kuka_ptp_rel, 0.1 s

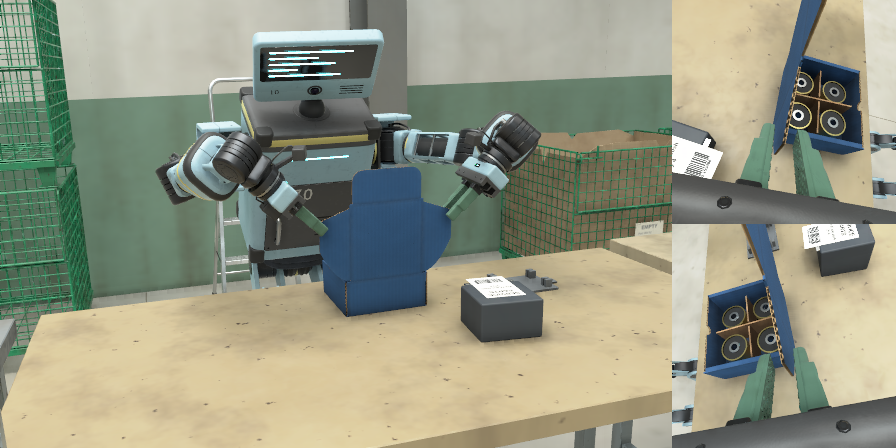R joints 116 26 -66 49 -65 89 -62, 663 -151 197, -2 71 -70, 100 -2 -6, 20. L joints 119 21 -70 42 -62 90 -66, 669 129 200, -6 -70 -71, -100 3 5, 20. Torso joints 385. Base. Camera 1850 -494 501, -93 30 -24, 31 95 -3

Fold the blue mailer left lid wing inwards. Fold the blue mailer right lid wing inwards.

R: PTP_REL {A1 -0.37, A2 -0.31, A3 -0.09, A4 0.28, A5 -0.17, A6 -0.60, A7 0.19}
L: PTP_REL {A1 -0.50, A2 -0.21, A3 -0.09, A4 0.36, A5 -0.16, A6 -0.67, A7 0.10}
